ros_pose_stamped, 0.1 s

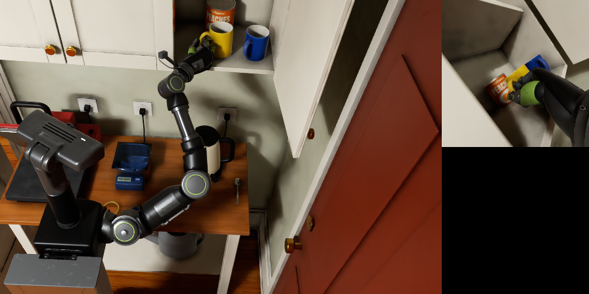R 586 -342 683, 99 13 -5, 13 -96 24, 9, tips 21 44 112, 24 68 113, 6 71 113, -12 46 64, -26 44 58. Camera -543 -367 1444, 66 -5 -75, 1 -100 8
pose: {position: {x: 0.5856, y: -0.3424, z: 0.6829}, orientation: {x: 0.712, y: 0.133, z: 0.689, w: 0.040}}
gripper: {position: 0.0091}
thumb: {thumb_x: 0.0209, thumb_y: 0.0444, thumb_z: 0.1124}
index: {index_x: 0.0242, index_y: 0.0680, index_z: 0.1135}
middle: {middle_x: 0.0059, middle_y: 0.0715, middle_z: 0.1130}
ring: {ring_x: -0.0120, ring_y: 0.0460, ring_z: 0.0637}
little: {little_x: -0.0257, little_y: 0.0441, little_z: 0.0577}

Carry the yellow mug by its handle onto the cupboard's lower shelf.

pose: {position: {x: 0.5857, y: -0.3427, z: 0.6831}, orientation: {x: 0.711, y: 0.134, z: 0.689, w: 0.041}}
gripper: {position: 0.0140}
thumb: {thumb_x: 0.0199, thumb_y: 0.0390, thumb_z: 0.1104}
index: {index_x: 0.0237, index_y: 0.0754, index_z: 0.1140}
middle: {middle_x: 0.0068, middle_y: 0.0665, middle_z: 0.1139}
ring: {ring_x: -0.0120, ring_y: 0.0460, ring_z: 0.0638}
little: {little_x: -0.0256, little_y: 0.0441, little_z: 0.0573}
